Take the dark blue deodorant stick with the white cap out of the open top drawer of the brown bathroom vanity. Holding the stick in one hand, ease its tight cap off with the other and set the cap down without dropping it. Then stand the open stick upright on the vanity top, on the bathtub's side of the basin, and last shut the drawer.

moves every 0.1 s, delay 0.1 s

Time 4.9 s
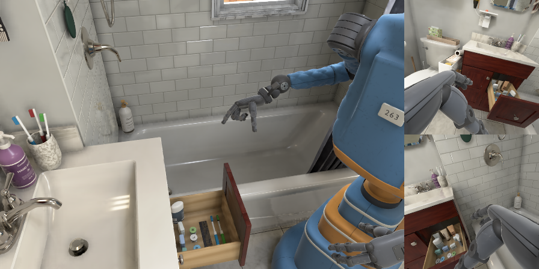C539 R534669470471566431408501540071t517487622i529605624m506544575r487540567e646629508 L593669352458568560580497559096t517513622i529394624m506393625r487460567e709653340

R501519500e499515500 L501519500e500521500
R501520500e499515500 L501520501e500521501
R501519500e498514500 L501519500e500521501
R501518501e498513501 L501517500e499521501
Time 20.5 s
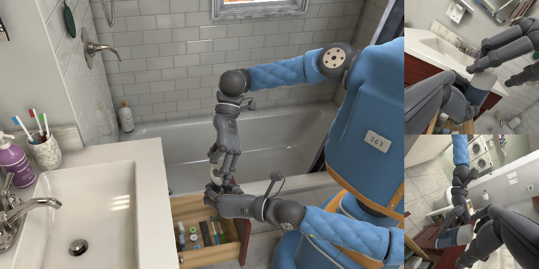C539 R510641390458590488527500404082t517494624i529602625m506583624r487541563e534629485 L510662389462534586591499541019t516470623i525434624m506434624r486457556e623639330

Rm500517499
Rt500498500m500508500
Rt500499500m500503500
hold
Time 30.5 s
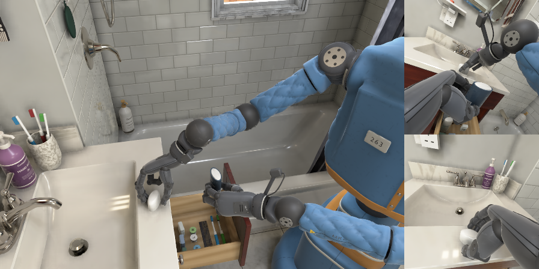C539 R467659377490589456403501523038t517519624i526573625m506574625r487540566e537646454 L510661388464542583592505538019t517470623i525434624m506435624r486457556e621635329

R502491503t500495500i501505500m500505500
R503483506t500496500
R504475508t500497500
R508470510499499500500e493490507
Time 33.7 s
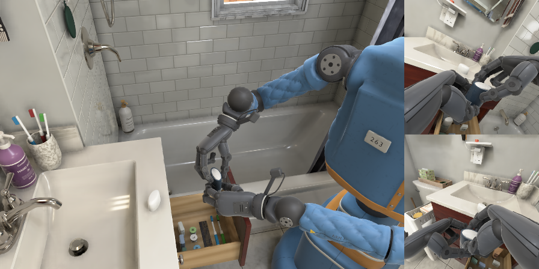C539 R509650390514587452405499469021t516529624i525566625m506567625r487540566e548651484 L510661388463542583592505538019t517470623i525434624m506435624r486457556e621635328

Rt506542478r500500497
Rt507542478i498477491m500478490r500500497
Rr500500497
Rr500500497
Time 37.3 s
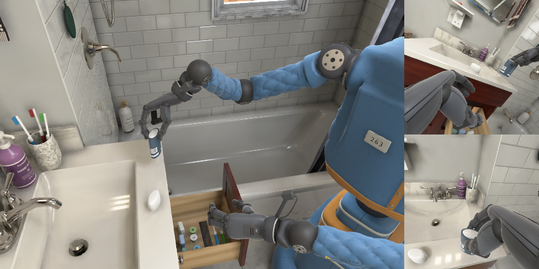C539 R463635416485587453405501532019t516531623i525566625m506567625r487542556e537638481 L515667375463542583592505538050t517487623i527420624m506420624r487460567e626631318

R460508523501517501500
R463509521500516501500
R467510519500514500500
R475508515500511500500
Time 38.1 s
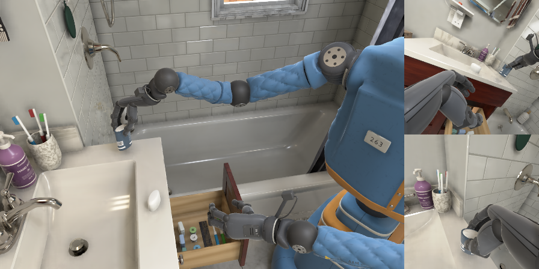C539 R437642430470587462422500562019t516531623i525566625m506567625r487542556e532634472 L515667375464542583592505538050t517487623i527420624m506420624r487460567e626631318

hold
hold
hold
L503497503
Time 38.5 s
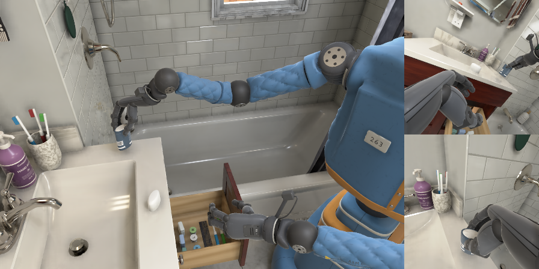C539 R437642430469587461422500562019t516531623i525566625m506567625r487542556e532634472 L515667375464542583592505538050t517487623i527420624m506420624r487460567e626631318

hold
hold
R502498500
L503498501
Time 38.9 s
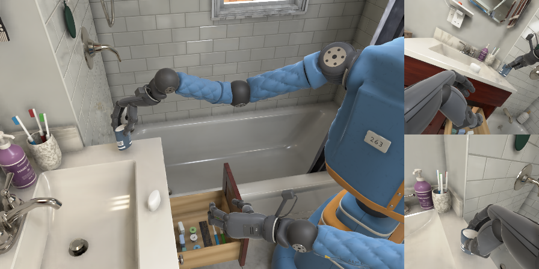C539 R437642430469587461422500562019t516531623i525566625m506567625r487542556e532634472 L515667376464542583592505538050t517487623i527420624m506420624r487460567e626632318

R502499500
R502502499
R502505499500500499500
R501506499
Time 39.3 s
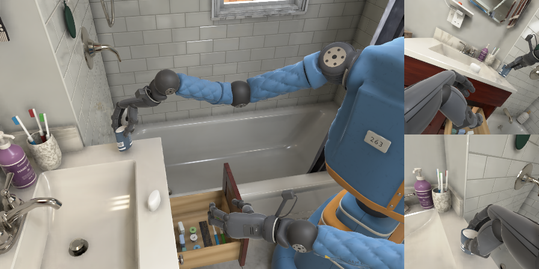C539 R437644430469587461422500562019t516531623i525566625m506567625r487542556e532635472 L515667376464542583592505538050t517487623i527420624m506420624r487460567e626632318

R501505499
R502504500
R502503500t506533486i499482494m500483493r500501500
R502501500t502512497i499494498m500494498r500501500
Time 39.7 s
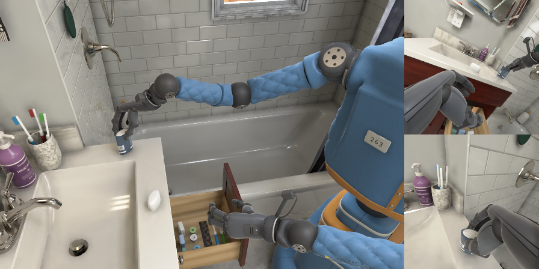C539 R437647430470587461422501562019t516531623i525566625m506567625r487542556e533636472 L515667376464542583592505538050t517487623i527420624m506420624r487460567e626632318

Rt500499500i500501500m500501500r500499500
Ri500501500r500499500
Rt500499500i500502500m500502500
Rt500499500i500502500m500502500
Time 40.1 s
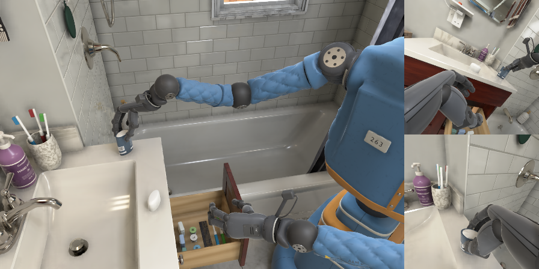C539 R437647430470587461422501562024t516528624i525568625m506568625r487542556e533636472 L515667376464542583592505538050t517487623i527420624m506420624r487460567e626632318

Rt500494500i501505500m500505500r500500502
Rt500489499i501508500m500508500r500499505
Rt500492500i501505500m500505500r500498506
Ri500501500m500501500r500498506
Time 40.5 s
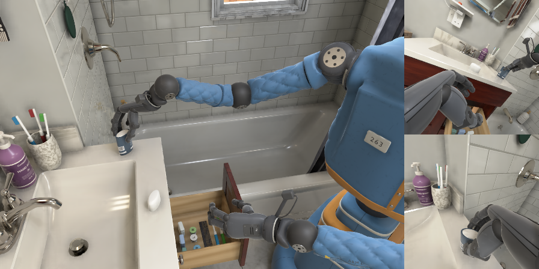C539 R437647430470587461422501562037t516521623i526574625m506575625r487541560e533636472 L515667376464542583592505538050t517487623i527420624m506420624r487460567e626632318

Rt501500500i500499500r500500505
Rr500500504
hold
hold
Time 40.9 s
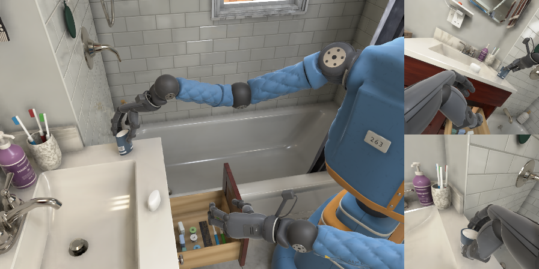C539 R437647430470587461422501562039t517519623i526574625m506574625r487540566e533636472 L515667376464542583592505538050t517487623i527420624m506420624r487460567e626632318

R504490503t500494500i501506500m500505500e498495503
R506481506m500506500
R509475510
R513475513501501501500
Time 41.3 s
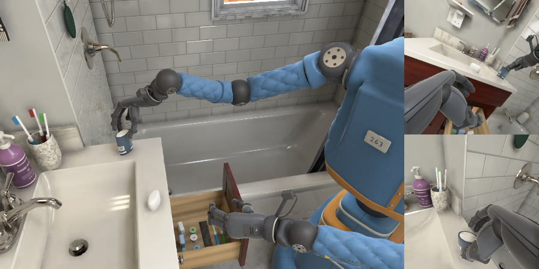C539 R438642432470587461422501562048t517515623i526579625m506579625r487540566e533635474 L515667376464542583592505538050t517487623i527420624m506420624r487460567e626632318

R520484522504503502500
R528496529506505503500
R533505533507507504500
R536510534508507505500
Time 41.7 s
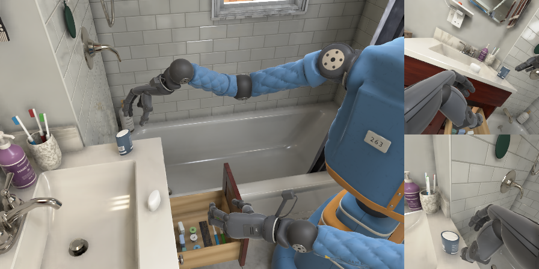C539 R448638443464588469426493567050t517514623i527580625m506580625r487540566e536635483 L515667376464542583592505538050t517487623i527420624m506420624r487460567e626632318

R538514533508507505500e528509537 L503498501
R538517531507507505500
R538520529507506505500
R539522527507506505500
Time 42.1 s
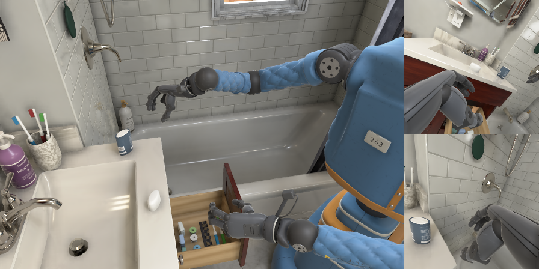C539 R464645457455587483434480572050t517514623i527580625m506580625r487540566e549639499 L516667376464542583592505538050t517487623i527420624m506420624r487460567e626632318

R539524525506507505500
R539526523506506505500e539515517
R539528522506506505500e540512516
R539529520505506504500e541511512
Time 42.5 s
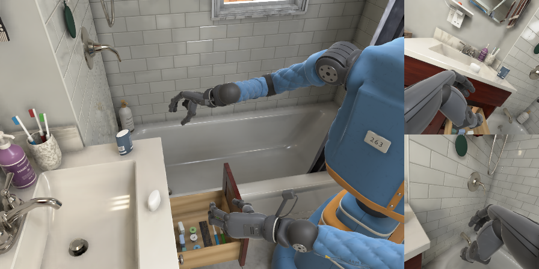C539 R480656468447585496443467575050t517514623i527580625m506580625r487540566e566647509 L516667376464542583592505538050t517487623i527420624m506420624r487460567e626632318

R539531516505505504500e541510509
R539532514505505505500e541508508
R539533512504504505500e539506506
R538533510504503504500e537505503
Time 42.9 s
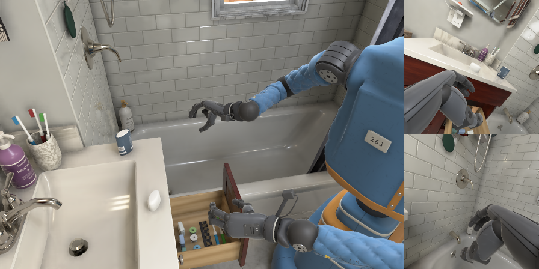C539 R497670476441580506451458577050t517514623i527580625m506580625r487540566e586651514 L516667376463542583592505538050t517487623i527420624m506420624r487460567e626632318

R538534507504503503500e534505500
R538535504503503504500e531505497
R537536501503503504500e529507494
R536536498502502503500e526508492
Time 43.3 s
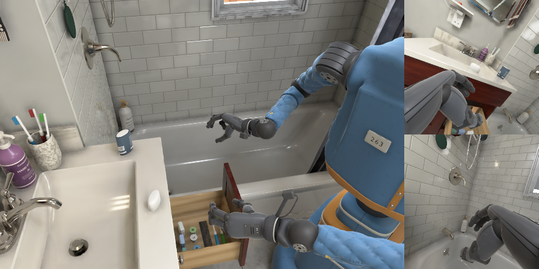C539 R513686479436576513458451576050t517514623i527580625m506580625r487540566e602653514 L516667376464542583592505538050t517487623i527420624m506420624r487460567e626632318

R535535493502500502500e523508490
R534535489502499501500e520509488
R532535484501498501500e516510486
R530533478500496500500e513512484
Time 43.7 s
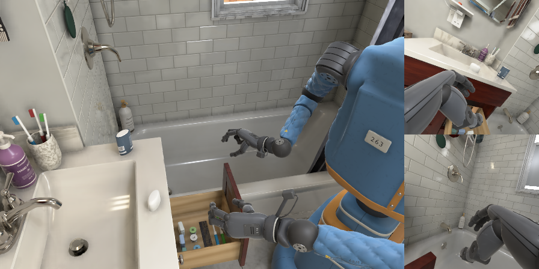C539 R529703475434574516459448575050t517514623i527580625m506580625r487540566e613656510 L516667376463542583592505538050t517487623i527420624m506420624r487460567e626632318

R525528470499495498500e509513483
R521524464498493496500e504513482
R514516461498492495500e500511484
R508510463498491495500e497510486
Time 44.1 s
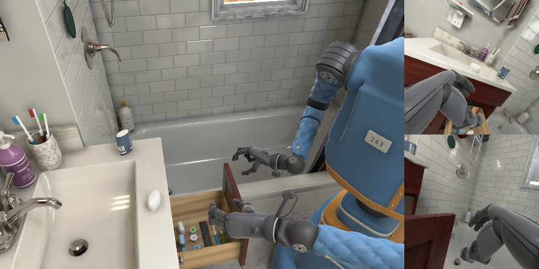C539 R539716461436576508450450571050t517514623i527580625m506580625r487540566e617662503 L516667376463542583592505538050t517487623i527420624m506420624r487460567e626632318

R504504469498492496500e496508490
R502501476498494496500
R501499486
hold
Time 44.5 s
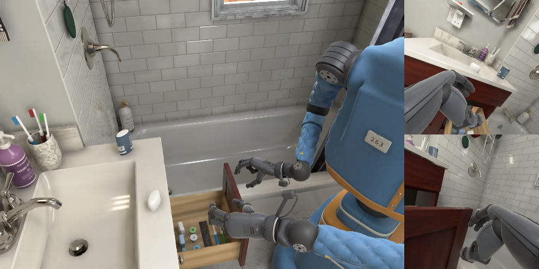C539 R540718448440580500441455567050t517514623i527580625m506580625r487540566e616665498 L516667376464542583592505538050t517487623i527420624m506420624r487460567e626632318

hold
hold
hold
R494499499
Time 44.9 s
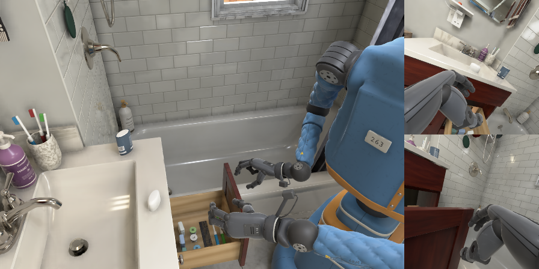C539 R540718447440580500440456567050t517514623i527580625m506580625r487540566e616666497 L516667376463542583592505538050t517487623i527420624m506420624r487460567e626632318

R488499498
R485499497
R483498496
R477498495
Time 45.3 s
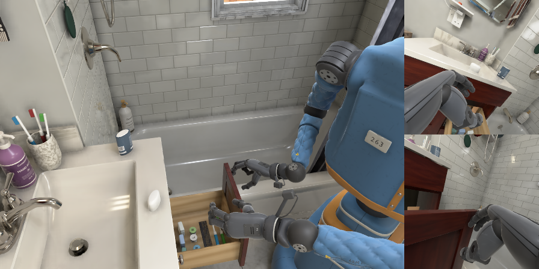C539 R535718446440580500441456567050t517514623i526579625m506580625r487540566e614667496 L516667376463542583592505538050t517487623i527420624m506420624r487460567e626632318

R469498493e477507491
R463498492
R459498491i500502500
R459498491
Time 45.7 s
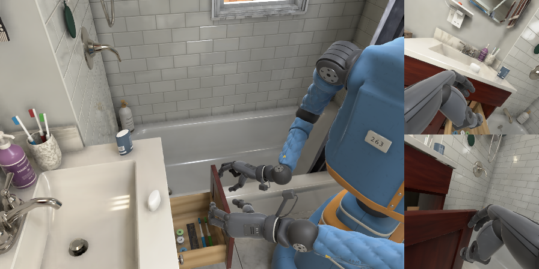C539 R520718444440580500441456567049t517514623i526578625m506580625r487540566e605670492 L516667376463542583592505538050t517487623i527420624m506420624r487460567e626632318

R459498491i500503500
R459498491e469504485
R459498491
R459498491
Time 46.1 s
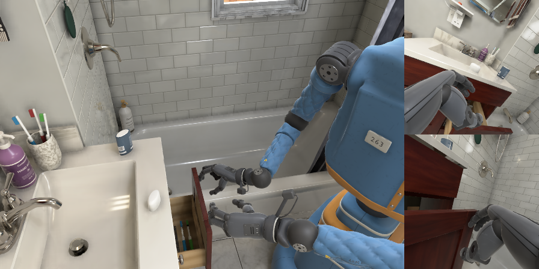C539 R502718439440580500441456567050t517513623i526579624m506580625r487540566e593673485 L516667376463542583592505538050t517487623i527420624m506420624r487460567e626632318

R460498492
R462498492i500503501
R465498493
R473498494
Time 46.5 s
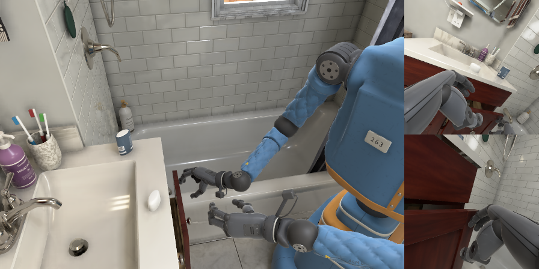C539 R484718436440580500441456567050t517513623i527580625m506580625r487540566e581673476 L516667376463542583592505538050t517487623i527420624m506420624r487460567e626632318

R482498496
R488498497
R490498498
R491498498
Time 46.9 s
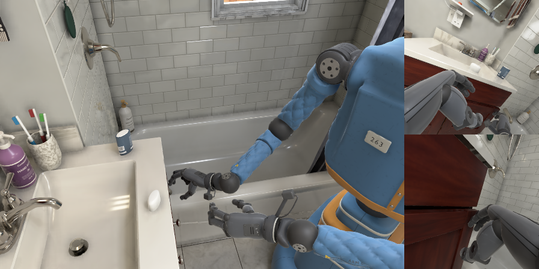C539 R475718434440580500441456567051t517513623i527581625m506580625r487540566e575672471 L515667376463542583592505538050t517487623i527420624m506420624r487460567e626632318

R493498498i500500499e490497496
R496498499i500499499
hold
hold
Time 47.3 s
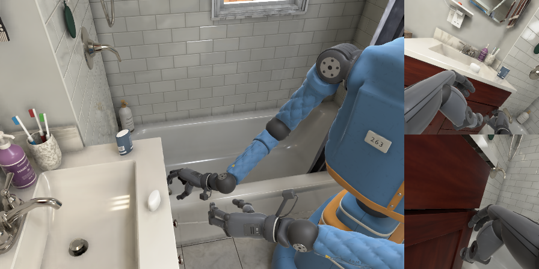C539 R473718434440580500441456568050t517513623i526578624m506580625r487540566e572672470 L516667376463542583592505538050t517487623i527420624m506420624r487460567e626632318

hold
R505498498i500503501
R511497500t500498500i501506501m500502500
R520496504t500492500i501510500m500508500
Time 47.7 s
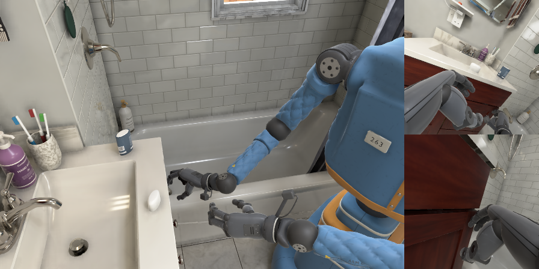C539 R474718434440580500441456567051t517513623i527580625m506580625r487540566e572672470 L515667376464542583592505538050t517487623i527420624m506420624r487460567e626632318

R526494505t500489500i501510500m500510500
R528494506
R526495505i500503500
R521496504
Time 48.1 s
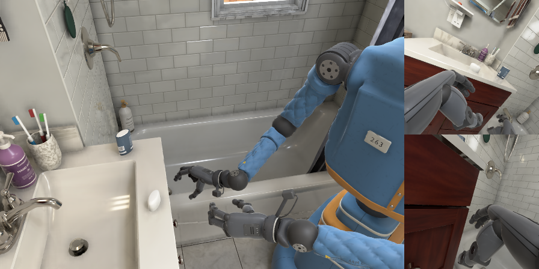C539 R485716436440580500440456567071t517503623i528591625m506590625r487540566e579673476 L516667376464542583592505538050t517487623i527420624m506420624r487460567e626632318

R515497503
hold
R502498500
hold
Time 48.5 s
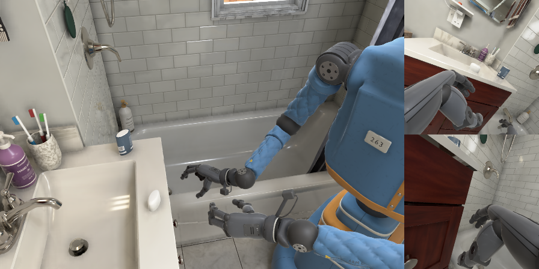C539 R489715437440580500440456567072t517502623i528591625m506590625r487540566e584673479 L516667376464542583592505538050t517487623i527420624m506420624r487460567e626632318

hold
hold
hold
R501498500
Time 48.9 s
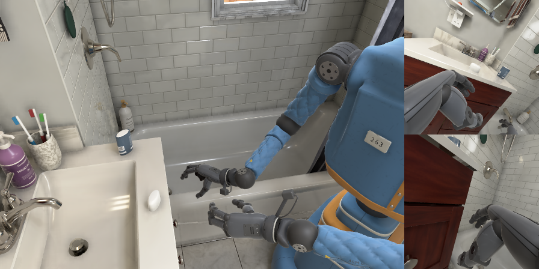C539 R489715437440580500440456567072t517502623i528591625m506590625r487540566e584673479 L516667376464542583592505538050t517487623i527420624m506420624r487460567e626632318

hold
hold
hold
hold
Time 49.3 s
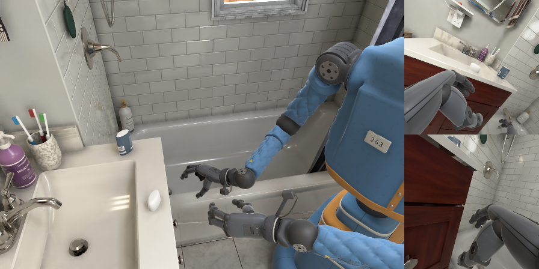C539 R489715437440580500440456567072t517502623i528591625m506590625r487540566e584673479 L516667376464542583592505538050t517487623i527420624m506420624r487460567e626632318

hold
hold
hold
hold
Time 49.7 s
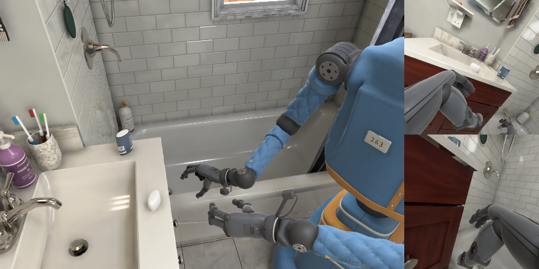C539 R489715437440580500440456567072t517502623i528591625m506590625r487540566e584673479 L516667376464542583592505538050t517487623i527420624m506420624r487460567e626632318

hold
hold
hold
hold
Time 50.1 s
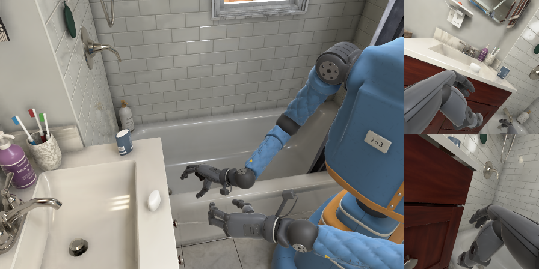C539 R489715437440580500440456567072t517502623i528591625m506590625r487540566e584673479 L516667376464542583592505538050t517487623i527420624m506420624r487460567e626632318

done
